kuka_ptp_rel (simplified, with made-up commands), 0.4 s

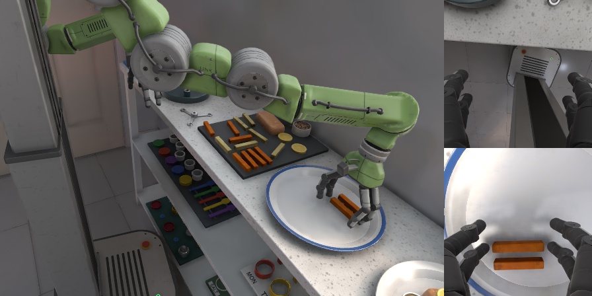R joints 23 30 40 18 132 121 16, 542 -424 30, -20 -3 -98, -15 99 1, 84, tips 18 -50 147, 18 50 146, -18 50 147, -18 -50 147. L joints -5 -63 35 138 125 141 -126, 184 188 70, 0 0 -100, 22 -98 0, 126, tips 18 74 147, 18 -74 147, -18 -74 147, -18 74 147. Torso joints 808. Base. Camera 30 -806 565, 35 74 -58, 93 -37 9

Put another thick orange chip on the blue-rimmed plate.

R: PTP_REL {A1 0.04, A2 -0.67, A3 3.40, A4 -0.71, A5 -1.92, A6 3.16, A7 -2.14}
R: GRIP(84.2)
L: PTP_REL {A1 -0.05, A2 0.01, A3 0.04, A4 -0.02, A5 -0.04, A6 0.05, A7 0.01}
